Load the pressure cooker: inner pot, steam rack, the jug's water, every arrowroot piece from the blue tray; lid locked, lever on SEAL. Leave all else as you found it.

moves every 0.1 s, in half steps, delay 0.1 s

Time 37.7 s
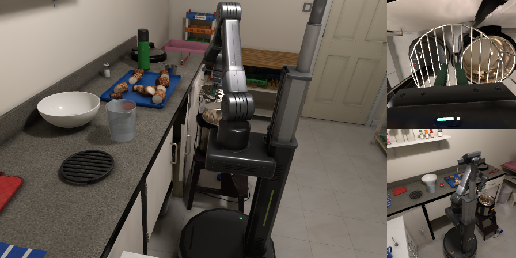C530 R546680656487598484507517598018e547553604

R544602592
R540606588
R538610582
R532610570
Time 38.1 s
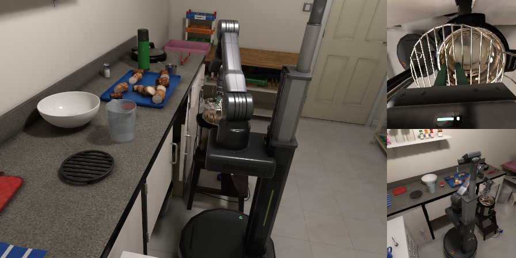C530 R555703675488598484507517598018e551576623

R520604544
R508596518
R502590504
R500588500
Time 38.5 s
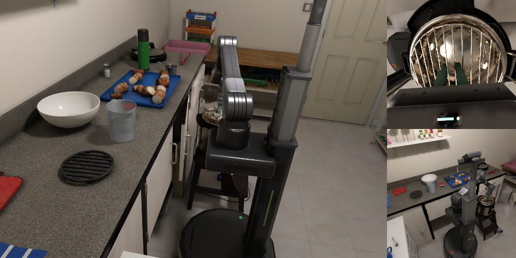C530 R558724681488598484507517598018e553595632

R498586500
R498584500
R500584500
R500580500
